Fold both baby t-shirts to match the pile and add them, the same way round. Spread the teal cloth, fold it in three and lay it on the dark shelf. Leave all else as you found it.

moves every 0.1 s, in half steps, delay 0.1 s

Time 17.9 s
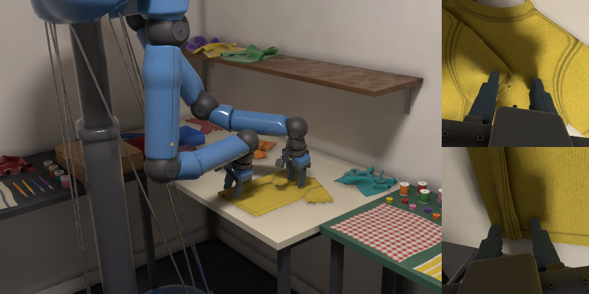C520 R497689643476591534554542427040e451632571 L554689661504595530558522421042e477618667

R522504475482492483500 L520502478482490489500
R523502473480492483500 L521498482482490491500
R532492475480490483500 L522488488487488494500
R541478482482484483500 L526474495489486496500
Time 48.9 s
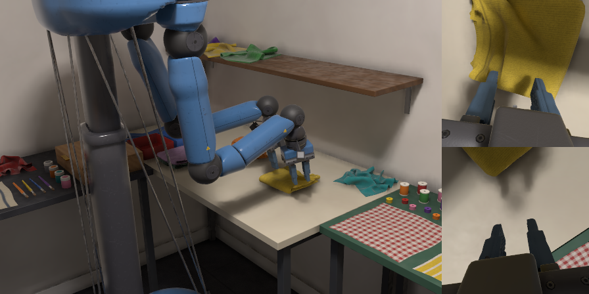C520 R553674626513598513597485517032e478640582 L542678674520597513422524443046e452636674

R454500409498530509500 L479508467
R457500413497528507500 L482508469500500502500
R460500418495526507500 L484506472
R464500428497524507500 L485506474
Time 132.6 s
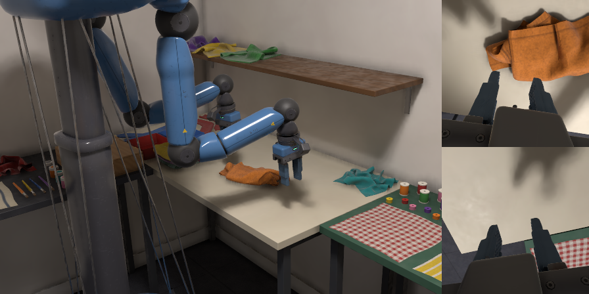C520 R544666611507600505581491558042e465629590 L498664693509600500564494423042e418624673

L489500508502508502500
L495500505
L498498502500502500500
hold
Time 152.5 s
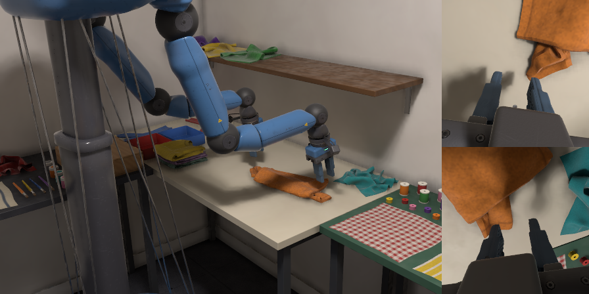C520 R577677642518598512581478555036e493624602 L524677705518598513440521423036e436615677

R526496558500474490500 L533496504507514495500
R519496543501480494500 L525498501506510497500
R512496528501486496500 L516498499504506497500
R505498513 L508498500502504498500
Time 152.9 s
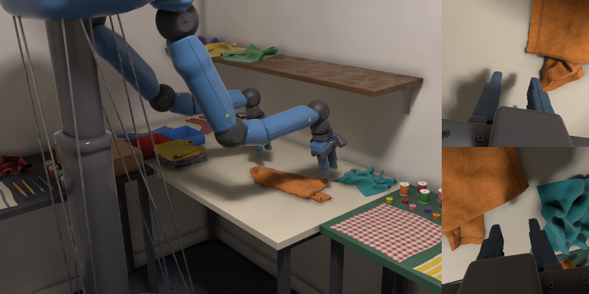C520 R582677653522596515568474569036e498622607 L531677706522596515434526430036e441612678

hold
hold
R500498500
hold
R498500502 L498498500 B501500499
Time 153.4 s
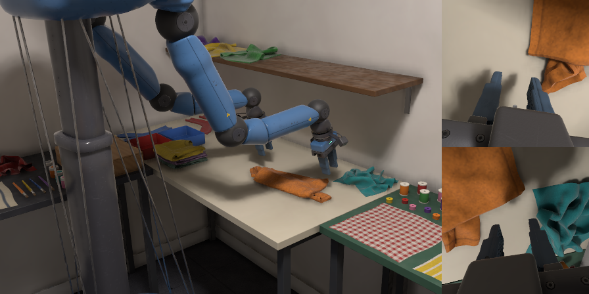C520 R583676654522596516567473569036e499621607 L531677706523596516433527431036e441611678

R497500505 L494498503500498500500 B501500498
R495500507500498500500 L493500505 B501500496
R496500511500496500500 L491500508500498500500 B501500494
R494500513 L487500509500498500500 B502500492
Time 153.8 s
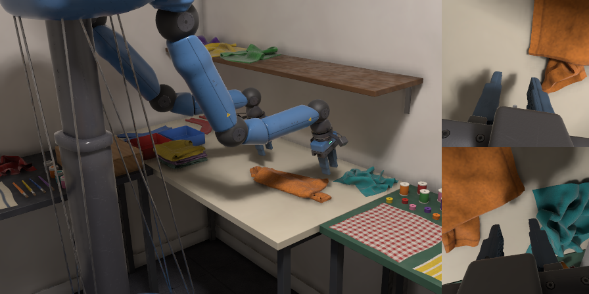C520 R583677654522596516567473570036e499621607 L532677706523596516433527431036e441612678

R493498518500496500500 L485500509500496500500 B502500491
R492498520 L484500511500496500500 B502501490
R488500523500496500500 L481500516500496500500 B503501488
R487500527500494500500 L477500519500494500500 B503501486
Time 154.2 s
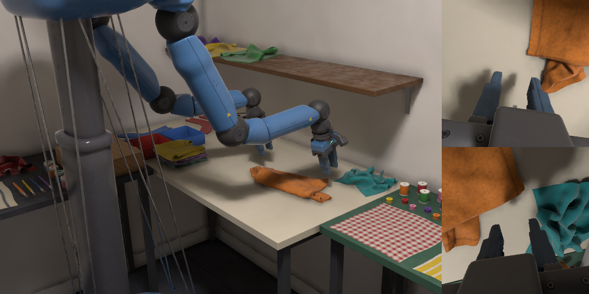C520 R583677654522596516567473569036e500621607 L532677706523596516433527431036e440614678

R487498529502494500500 L477500517500494500500 B503501485
R487498529502494500500 L477500517500494500500 B504501484
R486500531500494500500 L473498519500492500500 B504500483
R484500536500492500500 L472500522500492500500 B504500482
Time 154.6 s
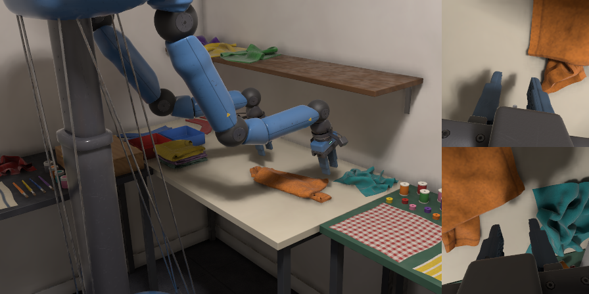C520 R583676654523596516567473569036e499621606 L531677706523596515433527431036e440616679

R485500538500492500500 L472500524500492500500 B504501481
R483498538500492500500 L468500525500492502500 B505501480
R481498540500492500500 L466498525502492502500 B505501479
R480500543500492500500 L466500525502492500500 B505501478
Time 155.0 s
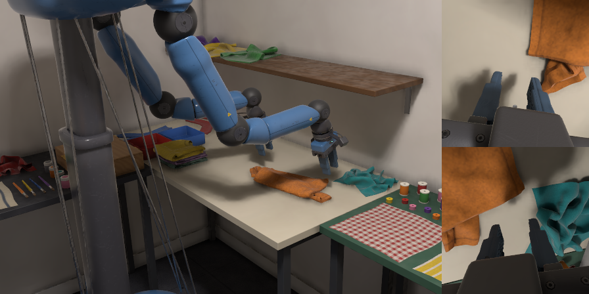C520 R583676654523596516567473569036e500620606 L532677706522596516433527431036e440619680

R481500540500490500500 L467500527500492500500 B505501478
R479500541500490500500 L464500525500490500500 B505501477
R480500545500492500500 L464500525500490500500 B505501477
R480498545500492500500 L463500528500492500500 B505501477
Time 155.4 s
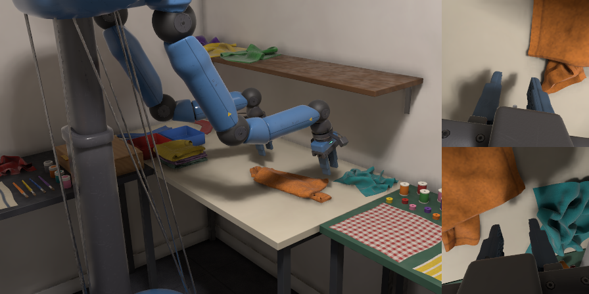C520 R583677654523596515567473569036e500619605 L532677706523596516433527431036e440622681

R480498545502490500500 L463500528500492500500 B505501476
R480500545500490500500 L465500527500490500500 B506502476
R480500545500490500500 L465500527500490500500 B506502476
R480498545500490500500 L465500529500490500500 B505501477
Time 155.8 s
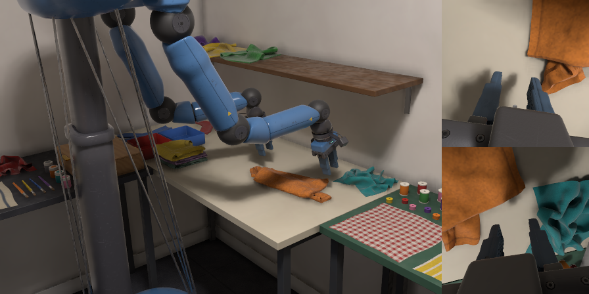C520 R583676654523596515567473569036e501619605 L532676706523596516433527431036e440624682

R480500543500490500500 L465500527500490500500 B505501477
R479498541502492500500 L464498525500492500500 B505501478
R481498540502492500500 L466498525500492502500 B505501478
R483498540500492500500 L466500525500492502500 B505501478
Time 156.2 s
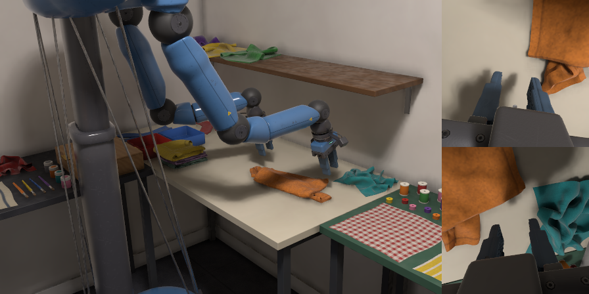C520 R583676653523596516567472569036e501618604 L532676706523596515433527431036e440626683

R483500540500492500500 L468500525500492500500 B505501479
R483500538500492500500 L470500524500492500500 B504501480
R483500536500492500500 L472500522500492500500 B504501482
R484498532500494500500 L473500519502492500500 B504501483
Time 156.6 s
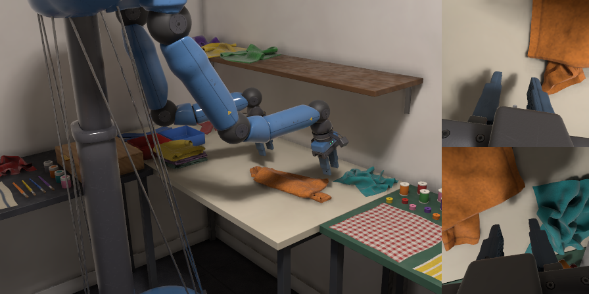C520 R583677653523596516567473569036e501617603 L532676705523596515433527431036e440627684

R485498529500494500500 L475500517502494500500 B504500484
R487500529500494500500 L477498519500494500500 B503500484
R489500527500494500500 L479500516500494500500 B503501486
R490498522500494500500 L482500514500496500500 B503501487
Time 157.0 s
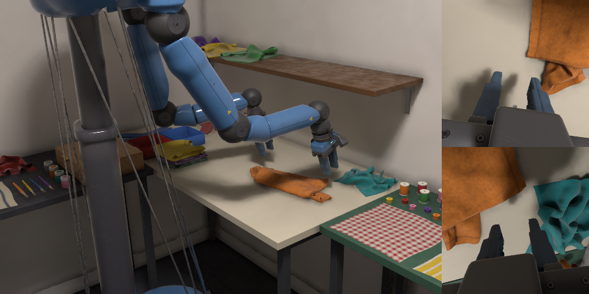C520 R583677653523596515567473569036e501617603 L532677705523596516433527431036e440628684

R492498522 L482500514500496500500 B503501489
R494500520500496502500 L484500511500496500500 B502500491
R492500514 L487500509500496500500 B502500492
R494500509500498500500 L491498508 B501500493
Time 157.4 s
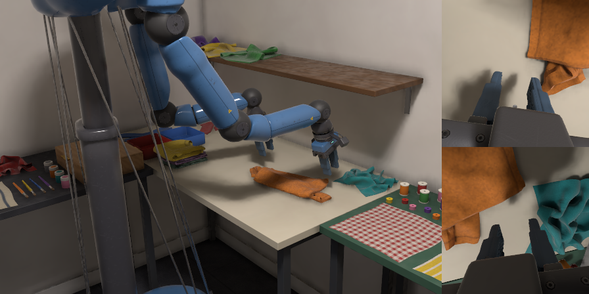C520 R584676653522596515567473569036e502616603 L532677705523596516433527431036e440628684

R495500507 L493498505 B501501495
R497498507 L494500503500498500500 B501500497
hold
R500500502500498500500
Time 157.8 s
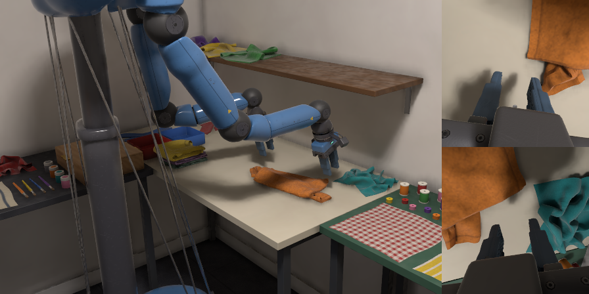C520 R583676652523596515568473568036e501616603 L533676705523596516433527431036e440628684

hold
hold
hold
hold
R500506500e500506500 L500506500e500506500
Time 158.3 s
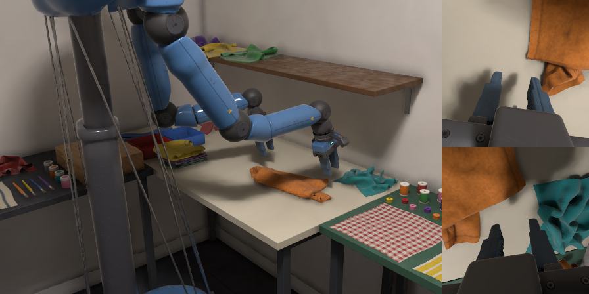C520 R584676653523596515567473569036e502615603 L533677705523596516433527431036e440628684

R500520500e500522500 L500520500e500522500
R500534500e500536500 L500534500e500536500
R500538500e500540500 L500538500e500540500
R500530500e500532500 L500530500e500532500
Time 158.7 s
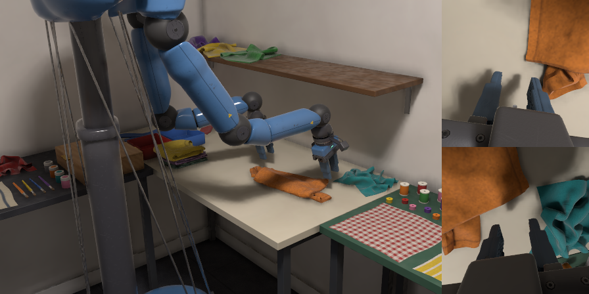C520 R584681653523596515567473569036e502620603 L533681705523596516433527431036e440633684

R500514500e500518500 L500514500e500518500
hold
hold
hold
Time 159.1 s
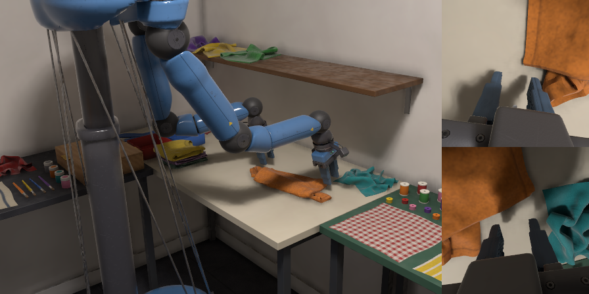C520 R584685653522596515567473569036e502624603 L533685705523596516433527431036e441637684

hold
R496500511498498502504 L505500493497498505500
R490496522495496505500 L511500486494494509500
R488494535491494508500 L518500478488492512500
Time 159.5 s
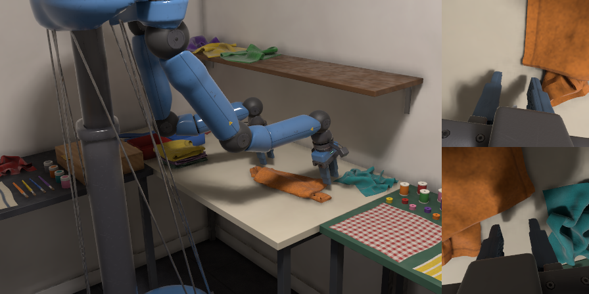C520 R583685654522596515567474570036e502624604 L533685704522596515433526430036e442637684

R486492543492492512500 L521498473487490517500
R486492541492492512500 L519496474487490517500
R488496533492492510500 L516498479487492515500
R494504520493494507500 L509504486490494512500
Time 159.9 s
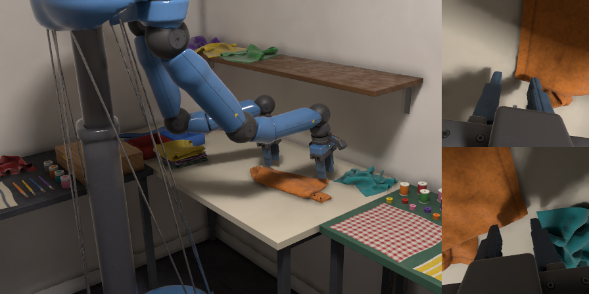C520 R581684661515598511565482574040e507618611 L537685700511599508435514425036e453635685

R496512511495498507500 L505510493492496512500
R495520507495498507500 L503518493494496509500
R497528507495498505500 L501526496495496507500
R499532504497500505500 L502528498495498507500
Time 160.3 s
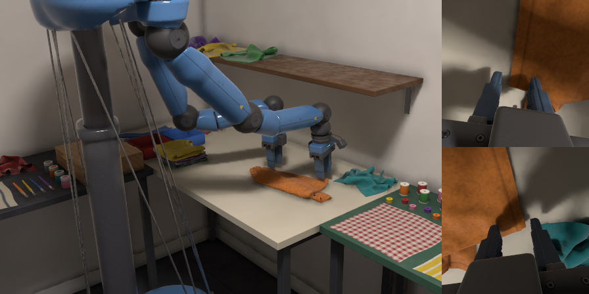C520 R579686665508600506563491577040e511613616 L539687697500600501439501421036e459633686

R499530504497500505500 L502526498495498505500
R498524502 L502520498496498503500
R498516502 L500514498498500502500
hold
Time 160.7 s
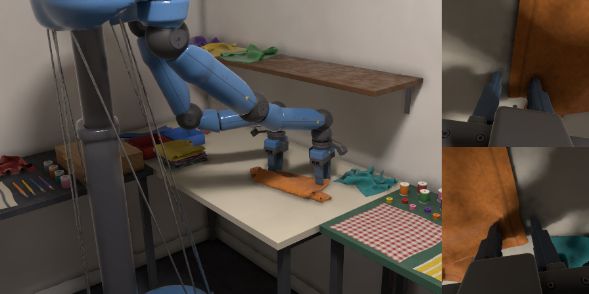C520 R579693666505600503563495577040e516606620 L539693696496600497440496420036e462632687

hold
hold
R495508493500500502480 L495504495500500500483
R489506486 L492504489
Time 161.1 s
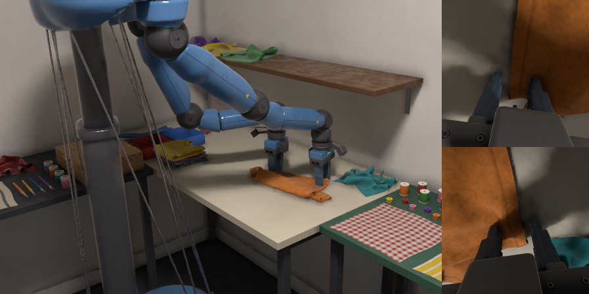C520 R579693666505600503563495578040e517605621 L539693696496600497440495420036e463632687

R489506486500500500500 L492504491
hold
hold
hold
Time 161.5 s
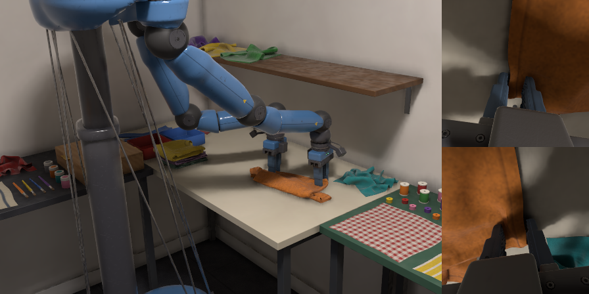C520 R577693664504600503563495578024e514609618 L538693694496600497440495420019e461632686

hold
hold
hold
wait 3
R497506494500500500490 L497504496500500500490
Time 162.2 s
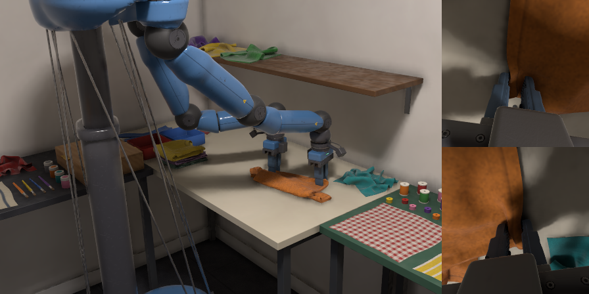C520 R577693664504600503563495578020e514609618 L538693694496600497440495420019e461632686

R494504489500500500490 L495504493500500500490
R494504491500500500490 L495504493500500500490
hold
R498504498500500500493
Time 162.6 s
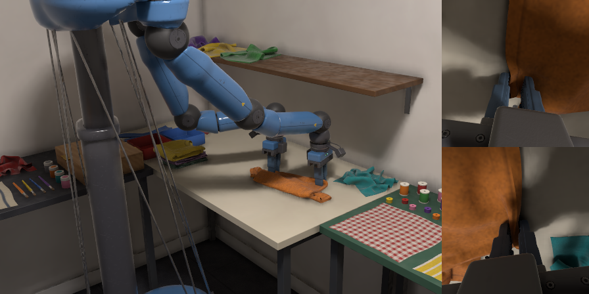C520 R577693663504600503563495578011e513611617 L537693693496600496440495420014e461633686

R500504498500500500495 L498504500502500502495
hold
hold
hold
hold
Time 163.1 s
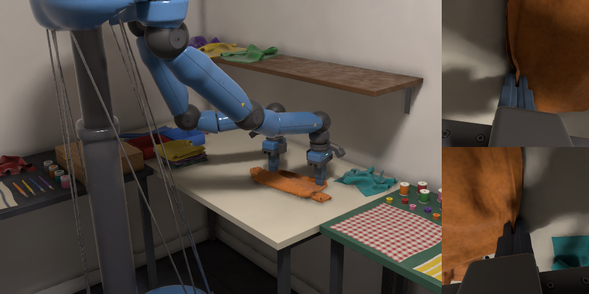C520 R576693663504600503563495578004e512612616 L537693693495600497440495420003e461633686

R497496496504500497500 L496496499504500497500
R493484493505502493500 L493484497505500493500
R486470489506502491500 L488470492508502488500
R480456483510502488500 L484456489511504486500
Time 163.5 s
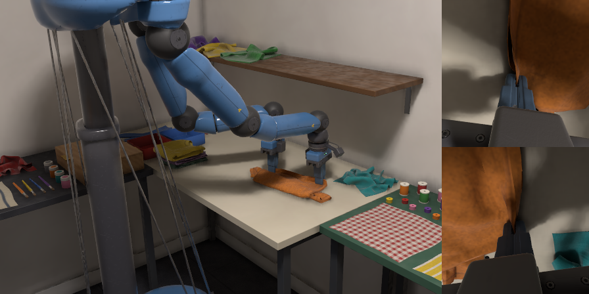C520 R576691662507600505563491577004e509616614 L537691693499600499440499420003e458634685

R478454480510502488500 L479454486511504486500
R477456478508504488500 L479456486510502488500
R477460478507504493500 L481462485508504490500
R475464478506504497500 L481464485505506493500
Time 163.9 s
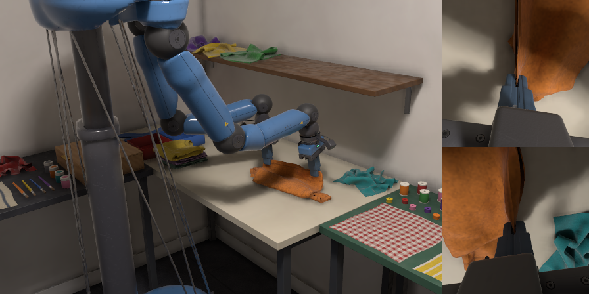C520 R571681658517598512563480575004e497626605 L532681690510599507438512422003e448636683

R473464477504504497500 L479464484503506495500
R471462475504504497500 L474464483504504497500
R470464473504504497500 L472464481504504497500
R468466470502504498500 L471464479504504497500
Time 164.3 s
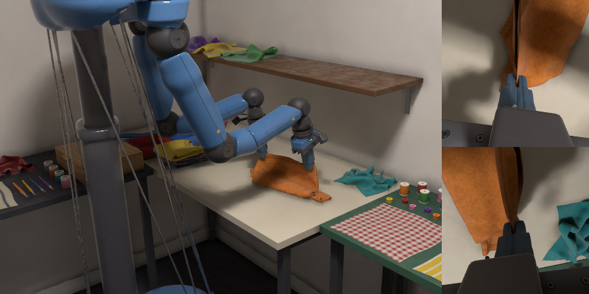C520 R565673653519597515565476572004e490630599 L527673686514599510436517425003e442637682

R465470468502504498500 L471468477504504497500
R466474470504504497500 L469476477504504497500
R466482470504504499500 L470482479506504497500
R465488468502504500500 L469488477505506495500
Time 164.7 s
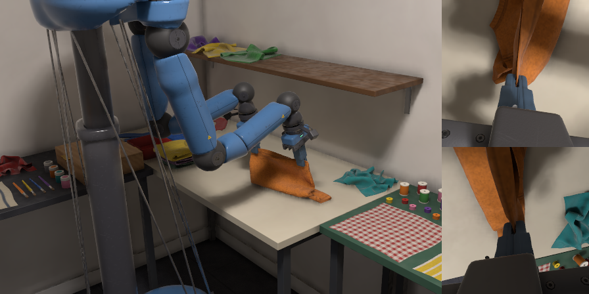C520 R558667647522596516567474570004e482634594 L521667682516598512434520428003e437637682

R465496466504504497500 L467496476503506495500
R463502464503506495500 L465502476506506497500
R460504463504506497500 L464504474506506497500
R458506463506506497500 L464506474505506495500
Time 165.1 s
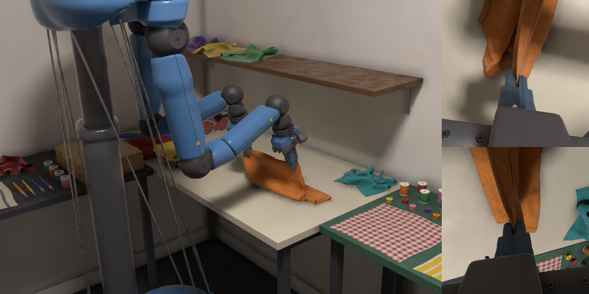C520 R548666638525595518569470566004e473637587 L512666676521597516431526432003e429638683

R458510463506506497500 L462510475505506495500
R458512463506504497500 L462510475507506495500
R460512463506504497500 L464512474505506495500
R461514465504506497500 L466514474505506495500
